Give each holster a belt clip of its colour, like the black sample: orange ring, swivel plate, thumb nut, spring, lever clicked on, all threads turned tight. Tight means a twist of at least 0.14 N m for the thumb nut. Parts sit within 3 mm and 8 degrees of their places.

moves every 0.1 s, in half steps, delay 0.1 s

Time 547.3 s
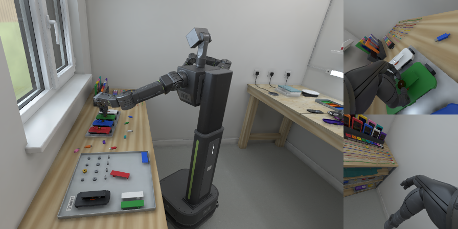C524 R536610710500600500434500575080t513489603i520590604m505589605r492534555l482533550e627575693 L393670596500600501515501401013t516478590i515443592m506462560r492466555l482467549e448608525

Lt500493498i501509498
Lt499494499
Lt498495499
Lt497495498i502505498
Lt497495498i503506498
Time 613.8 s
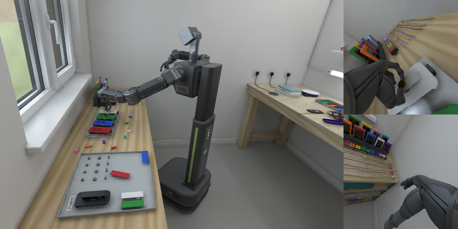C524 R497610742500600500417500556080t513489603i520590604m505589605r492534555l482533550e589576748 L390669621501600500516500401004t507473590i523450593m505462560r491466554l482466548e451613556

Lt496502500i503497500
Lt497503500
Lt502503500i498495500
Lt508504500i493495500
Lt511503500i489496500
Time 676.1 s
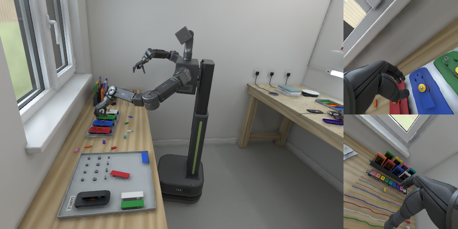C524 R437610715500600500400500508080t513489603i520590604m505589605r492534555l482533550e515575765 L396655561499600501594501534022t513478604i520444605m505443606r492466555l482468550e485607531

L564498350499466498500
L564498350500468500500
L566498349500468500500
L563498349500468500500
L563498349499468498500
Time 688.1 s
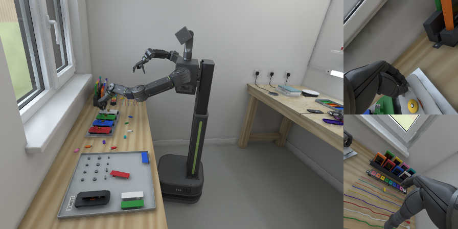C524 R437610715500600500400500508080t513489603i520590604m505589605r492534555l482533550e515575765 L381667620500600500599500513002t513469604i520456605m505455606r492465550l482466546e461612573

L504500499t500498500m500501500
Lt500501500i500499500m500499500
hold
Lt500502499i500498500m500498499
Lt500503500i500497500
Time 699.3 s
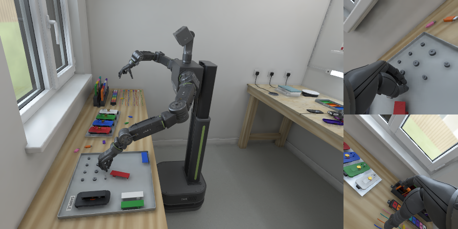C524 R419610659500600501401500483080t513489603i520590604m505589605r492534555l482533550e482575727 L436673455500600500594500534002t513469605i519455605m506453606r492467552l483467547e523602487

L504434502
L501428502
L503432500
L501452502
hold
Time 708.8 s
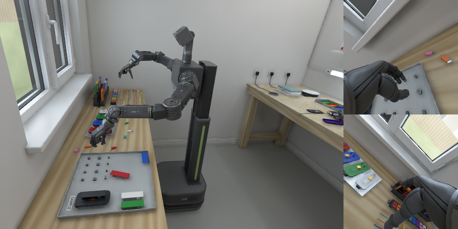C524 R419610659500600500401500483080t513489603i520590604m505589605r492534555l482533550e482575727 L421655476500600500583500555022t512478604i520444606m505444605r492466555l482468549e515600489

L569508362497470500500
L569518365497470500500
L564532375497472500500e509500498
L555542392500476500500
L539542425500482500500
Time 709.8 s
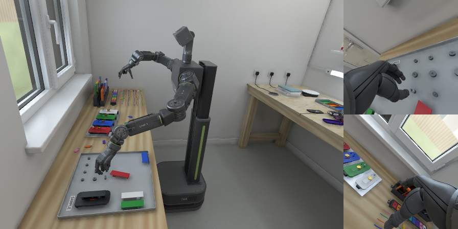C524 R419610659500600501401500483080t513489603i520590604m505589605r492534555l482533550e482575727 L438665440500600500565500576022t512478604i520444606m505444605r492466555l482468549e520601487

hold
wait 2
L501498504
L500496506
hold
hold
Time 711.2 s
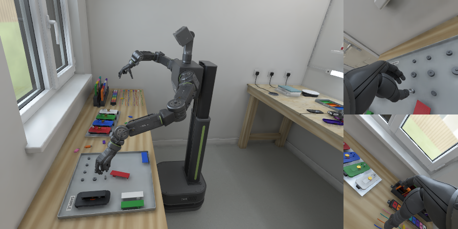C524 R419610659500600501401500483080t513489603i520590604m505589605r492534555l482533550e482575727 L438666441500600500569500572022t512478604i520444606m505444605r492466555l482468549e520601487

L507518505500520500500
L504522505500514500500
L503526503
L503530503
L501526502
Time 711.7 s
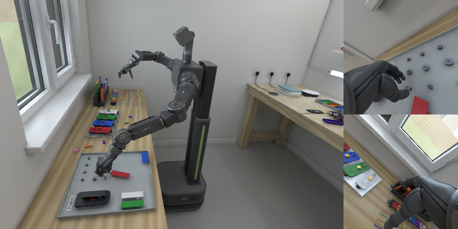C524 R419610659500600501401500483080t513489603i520590604m505589605r492534555l482533550e482575727 L438670441500600500577500564022t512478604i520444606m505444605r492466555l482468549e521602487

L501522502
L501514502
hold
L501502502
hold
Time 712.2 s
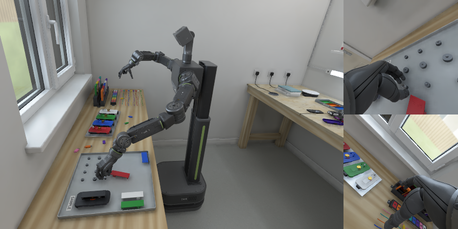C524 R419610659500600501401500483080t513489603i520590604m505589605r492534555l482533550e482575727 L438674441500600500577500564022t512478604i520444606m505444605r492466555l482468549e519605488

Lt500495500i500506500m500505500
hold
Lt500495500i500506500m500505500
Lt500496500i500506500m500505500
Lt500496500i500506500m500505500
Lt500496500i500507500m500506500
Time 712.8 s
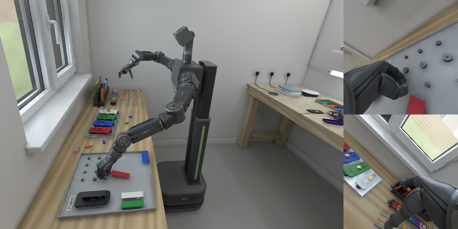C524 R419610659500600501401500483080t513489603i520590604m505589605r492534555l482533550e482575727 L438674441500600500577500564009t513472604i520451606m505450606r492466555l482468549e519605489

Lt500496500m500506500
Lt500497499i499502499m500502499
Lt500494497i499502498m500502497r500500498l501499499
Li499501499l501499498
L501496502t500493498i500501499m500505498r500500497
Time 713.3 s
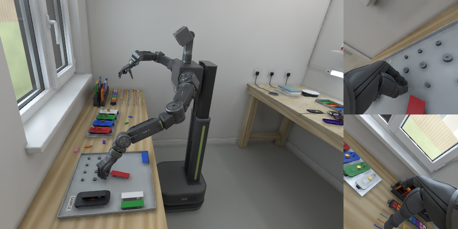C524 R419610659500600501401500483080t513489603i520590604m505589605r492534555l482533550e482575727 L438674441500600500577500564001t513470604i519459605m505453606r492466555l482467549e519605489

L503492503t501494499i501499500l500500498
L504482502r500499498
L504468502i501497501l500499499
L503454500
L501438502
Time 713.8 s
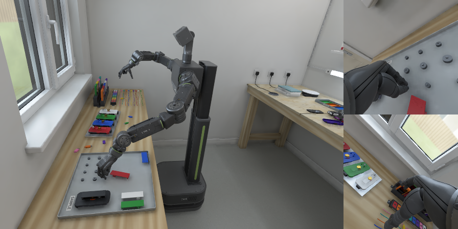C524 R419610659500600501401500483080t513489603i520590604m505589605r492534555l482533550e482575727 L438672441500600500577500564000t513469604i519461604m505453606r492465551l482467546e520604488

L501430502
L501428502
L501440502
L501462502
Lt499495499
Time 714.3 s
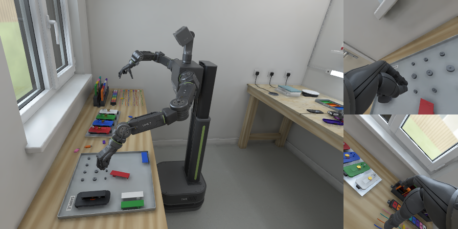C524 R419610659500600501401500483080t513489603i520590604m505589605r492534555l482533550e482575727 L438660441500600500577500564000t513468604i520460605m505453606r492465551l482466546e524598486

hold
hold
hold
L492488525500504500500
L480480551500508500500
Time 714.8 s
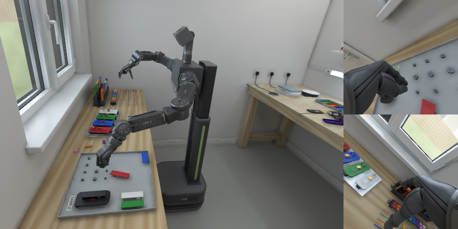C524 R419610659500600501401500483080t513489603i520590604m505589605r492534555l482533550e482575727 L438658441500600500577500564000t513468605i520460605m505453606r492465551l482466546e524598485

L464476591500514500500
L449480622501518502500e490494501
L441486643501520502500
L439492650500520500500t499494498m499506497
L438494653500522500500t499493497m499507497r500500499l500500499
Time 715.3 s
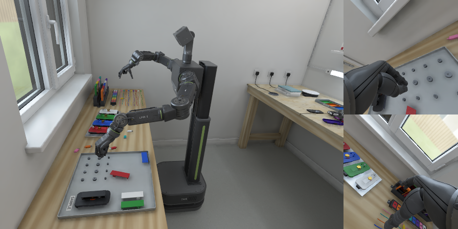C524 R419610659500600501401500483080t513489603i520590604m505589605r492534555l482533550e482575727 L431654459500600500582500557000t513468605i520460605m505453606r492465551l482466546e524597485

L438496653500522500500t499493498i500499500
L438498653501522502500
L438498653501522502500
L438498653501522502500e429520534
L437498651500522500500
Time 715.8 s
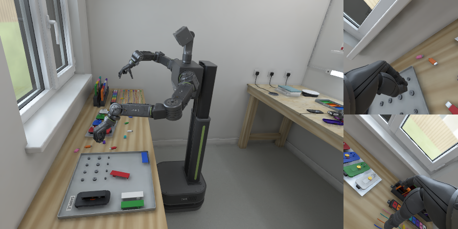C524 R419610659500600501401500483080t513489603i520590604m505589605r492534555l482533550e482575727 L418654490500600500590500544000t512468605i519461604m505453606r492465550l482466545e514601489

L437498651500522500500
L440498651500522500500
L440498651500522500500
L440498651501522502500e417518569
L437498651501522502500e413510577
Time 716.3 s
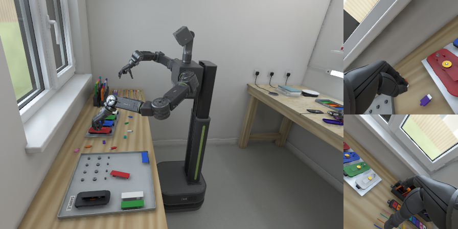C524 R419610659500600501401500483080t513489603i520590604m505589605r492534555l482533550e482575727 L405654521500600500596500529000t512468605i519461604m505453606r492465550l482466545e498605499

L437500651501522502500
L437502651500522500500
L440510648500520500500
L444518640500520500500
L450528627500518503500
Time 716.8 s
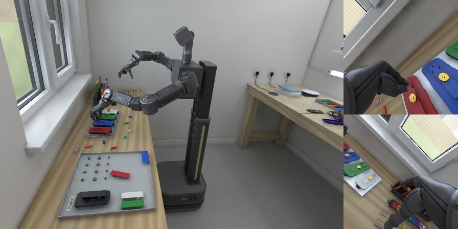C524 R419610659500600501401500483080t513489603i520590604m505589605r492534555l482533550e482575727 L392655552500600500599500514000t512468605i519461604m505453606r492465550l482466545e481608517

L463534595500514503500
L478534561
L491524529501504502500
hold
hold
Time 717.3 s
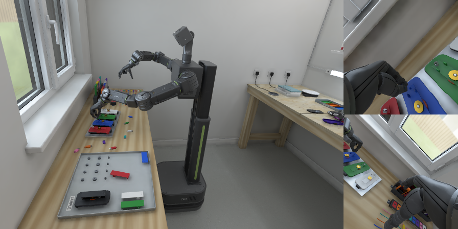C524 R419610659500600500401500483080t513489603i520590604m505589605r492534555l482533550e482575727 L385661571500600500600500505000t512468605i519461604m505453606r492465550l482466545e474610534

hold
L503498497
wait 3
L503500495
L505500493
hold
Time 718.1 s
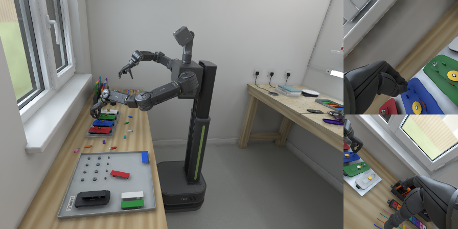C524 R419610659500600500401500483080t513489603i520590604m505589605r492534555l482533550e482575727 L385661572500600500600500505000t512468605i519461605m505453606r492465550l482466545e474610534

hold
hold
hold
hold
hold
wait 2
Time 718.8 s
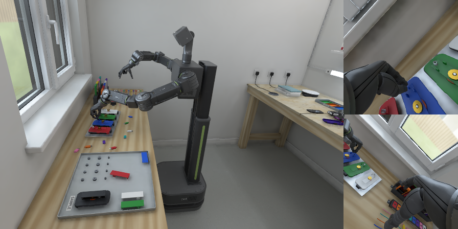C524 R419610659500600500401500483080t513489603i520590604m505589605r492534555l482533550e482575727 L385662571500600500600500505000t512468605i519460605m505453606r492465550l482466545e474611533

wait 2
L503504500500502500500
L501508502
L503512503e497498508
L501512502
L503512500
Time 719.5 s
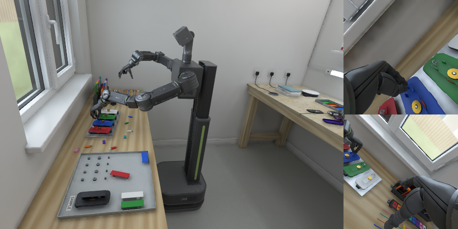C524 R419610659500600500401500483080t513489603i520590604m505589605r492534555l482533550e482575727 L385663571500600500600500504000t513468605i519460605m505453606r492465550l482466545e474611534

L503510497
L503508497
L502506499
L503504500
hold
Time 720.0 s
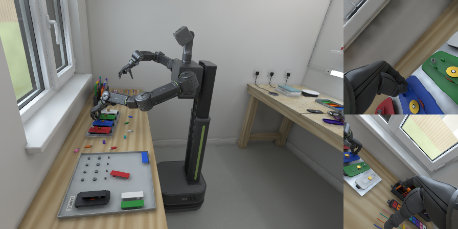C524 R419610659500600500401500483080t513489603i520590604m505589605r492534555l482533550e482575727 L385665571500600500600500504000t513468605i519460605m505453606r492465550l482466545e474611534

hold
L503500497
L503502497
L503504497
L503506500
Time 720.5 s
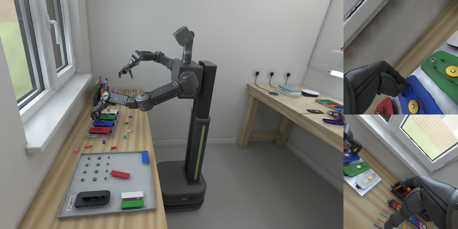C524 R419610659500600500401500483080t513489603i520590604m505589605r492534555l482533550e482575727 L385666571500600500600500504000t513468605i519460605m505453606r492465550l482466545e474611534

L503504500
Lt499495498m500505498
Lt500499499i500499500m500501499
Lt500501500m500499500
Lt500501500i500498501m500499500
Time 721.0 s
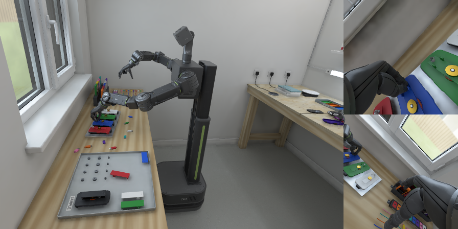C524 R419610659500600500401500483080t513489603i520590604m505589605r492534555l482533550e482575727 L385667571500600500600500504000t512468604i519460605m505453606r492465550l482466545e474612535

Lt500502500i500496501m500498500
Lt500502500i501494501
Lt500506500i501489501m500494499r500500501l500500501
Lt500509500i502480500m500491499r500500502
Lt500506500i501484500m500494499l500500501
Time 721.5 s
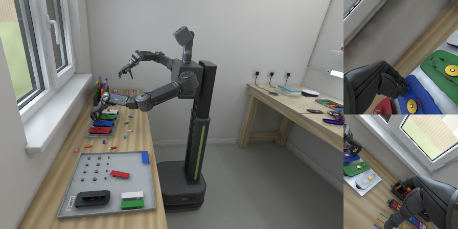C524 R419610659500600500401500483080t513489603i520590604m505589605r492534555l482533550e482575727 L385667572500600500600500504007t512472605i519457606m505449606r492465550l482466545e474612535

Li500492500r500500502l500500501
Li500499500m501500500l500500501
Lr500500502l500500501
Li500501500l500500501
Lr500501502l501501503
hold
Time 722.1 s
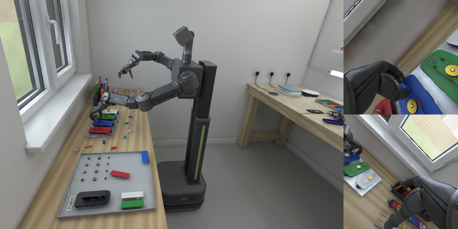C524 R419610659500600500401500483080t513489603i520590604m505589605r492534555l482533550e482575727 L385667571500600500600500504022t512478605i520443606m506443605r492466554l482466548e474612535

Ll500500501
Ll500500501
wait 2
L503492497
L503480497499500498500t500499500i500502500
L511462485499498498500t500495500i500506500m500505500
L523446465500494500500t500495500i500506500
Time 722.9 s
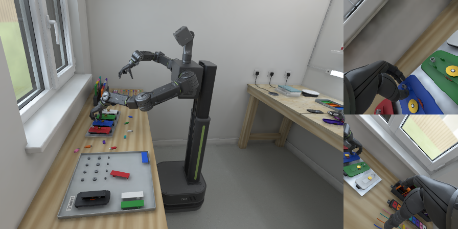C524 R419610659500600500401500483080t513489603i520590604m505589605r492534555l482533550e482575727 L385665571500600500600500504021t512478605i520445606m506443605r492466555l482467550e474611535

L544444431500486500500t500495500i500506500m500505500
L563452399500478500500t500499500i500502500m500501500
L578466376500472500500t501495499i499504499m500503499r500500499l500500499e564490390
L586480363500470500500t500497500i500501500m500503500r499500500e577492390
L588490359500470500500t500497499i500502499m500502499e582486396
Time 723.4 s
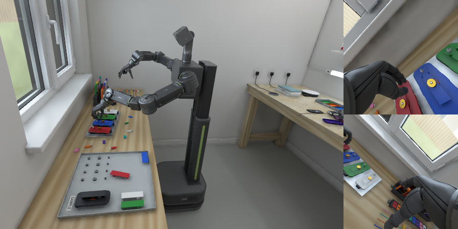C524 R419610659500600500401500483080t513489603i520590604m505589605r492534555l482533550e482575727 L395656555500600500599500516008t513471604i520452605m506449605r492466555l482467550e481609519

L589496358499468498500t500495498i500502499m500502499r500499498l500500498
L588498359500468497500t500500501i500499500m500501500r500500501l500500501
L589500358500468497500t500502501l500500501
L589500358502468499500
L589500358500468500500
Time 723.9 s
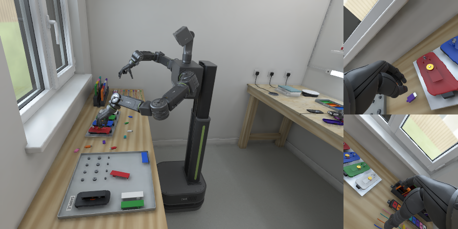C524 R419610659500600500401500483080t513489603i520590604m505589605r492534555l482533550e482575727 L412655526500600500593500537005t513469604i520452605m506452605r491467556l482467550e498607499

L589498361500468500500
L587498362499470498500
L587498362499470498500e587460460
L586498361499470498500e586456466
L587498362500468500500
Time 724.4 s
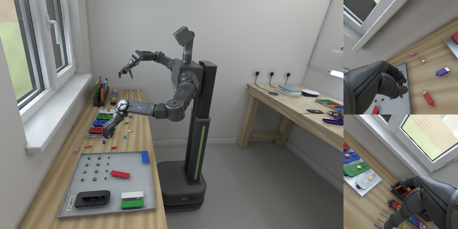C524 R419610659500600500401500483080t513489603i520590604m505589605r492534555l482533550e482575727 L429655497500600500582500557006t513470604i520452605m506452605r491467556l482467550e519601488

L587500362500468500500
L587498362500468500500
L589498361499470498500
L587498362499470498500
L587498362499468498500
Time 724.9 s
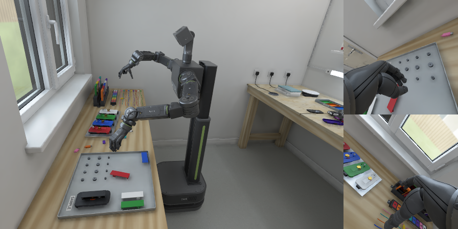C524 R419610659500600500401500483080t513489603i520590604m505589605r492534555l482533550e482575727 L446655468500600500568500574006t513470604i520452605m506452605r491467556l482467550e535592483

L587498362500468500500
L587498362500468500500
L587500362498470501500
L587504362497470500500
L584514368497470500500
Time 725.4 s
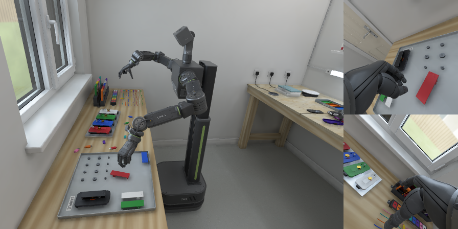C524 R419610659500600500401500483080t513489603i520590604m505589605r492534555l482533550e482575727 L464656440500600501550499587006t513470604i520452605m506452605r491467556l482467550e543587482

L579524377499472498500
L563532401499476498500
L544534434499484498500
L524528464
hold
